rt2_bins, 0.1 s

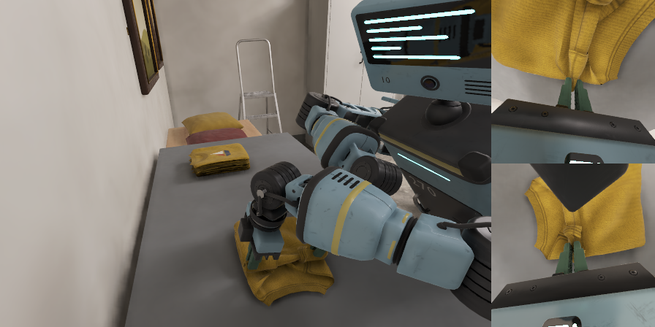R 508 95 49, 44 -17 -88, 2 -98 19, 6. L 658 93 50, 22 -19 -96, 1 98 -19, 8. Base. Camera 735 545 483, -15 -90 -41, -98 19 -6

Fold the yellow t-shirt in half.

0 128 128 128 128 128 128 247 128 128 128 128 128 128 237 128 128 128
